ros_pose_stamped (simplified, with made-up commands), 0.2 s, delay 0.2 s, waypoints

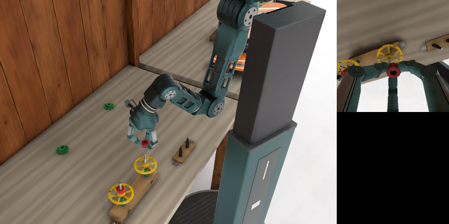R 91 354 1003, 1 0 -100, -41 -91 0, 21, tips 0 -18 152, 17 10 152, -17 10 152. Base. Camera -664 793 1855, 63 -45 -63, -57 -82 1
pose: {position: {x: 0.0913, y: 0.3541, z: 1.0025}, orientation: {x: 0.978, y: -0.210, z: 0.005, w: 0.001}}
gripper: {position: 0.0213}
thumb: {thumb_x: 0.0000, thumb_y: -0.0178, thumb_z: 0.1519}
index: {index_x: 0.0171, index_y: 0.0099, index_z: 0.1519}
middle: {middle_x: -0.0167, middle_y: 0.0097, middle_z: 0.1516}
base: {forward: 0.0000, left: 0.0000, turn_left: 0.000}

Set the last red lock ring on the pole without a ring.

pose: {position: {x: 0.0809, y: 0.3649, z: 1.0048}, orientation: {x: 0.982, y: -0.191, z: -0.001, w: 0.001}}
gripper: {position: 0.0069}
thumb: {thumb_x: 0.0000, thumb_y: -0.0078, thumb_z: 0.1479}
index: {index_x: 0.0031, index_y: 0.0019, index_z: 0.1449}
middle: {middle_x: -0.0037, middle_y: 0.0027, middle_z: 0.1456}
base: {forward: -0.0001, left: 0.0000, turn_left: 0.000}
